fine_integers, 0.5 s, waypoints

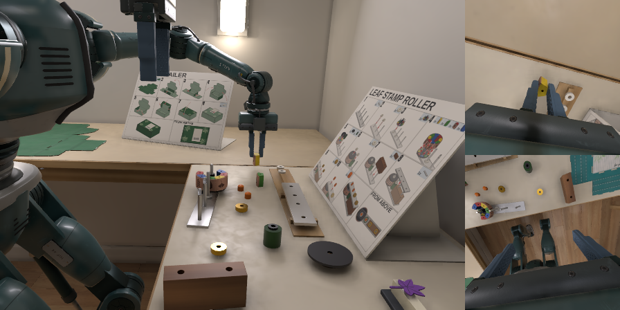R 317 -153 305, 0 0 -100, 0 -100 0, 110. L 530 291 53, 1 0 -100, 100 2 1, 17. Base. Camera 410 -676 328, 5 96 -28, 100 -4 3
31747,-15315,30478,31412,-9,-9,11000,53047,29126,5328,21903,22361,73,1723,0,0,0

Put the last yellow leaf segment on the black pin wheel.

31735,-15322,30484,31413,-8,-4,11000,48246,24553,12685,25575,18118,80,1470,-19,-11,1
